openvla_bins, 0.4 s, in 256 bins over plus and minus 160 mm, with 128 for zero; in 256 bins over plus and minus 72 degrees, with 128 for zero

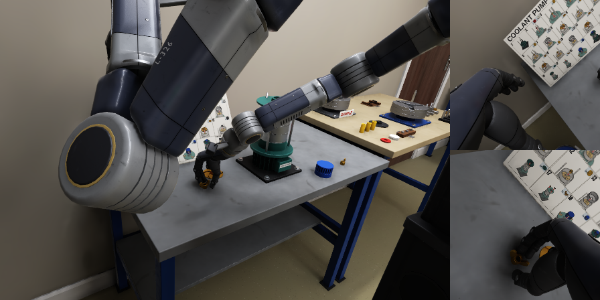R -54 96 873, -8 90 43, -75 -34 57, 25, tips 15 27 124, 24 68 125, 6 67 125, -10 40 65, -22 40 59. L -177 -130 593, -8 90 44, 41 43 -81, 96, tips 15 12 123, 21 -106 124, 4 -106 125, -13 -107 122, -28 -104 102. Base. Camera 491, 8 -90 -43

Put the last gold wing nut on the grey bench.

134 61 96 127 136 132 74 128 128 128 128 128 128 128 128 128 128 128 128 128 127 129 128 128 128 128 128 128 255 128 128 128 128 128 128 128 128 128 128 128 128 128 128 128 128 128 128
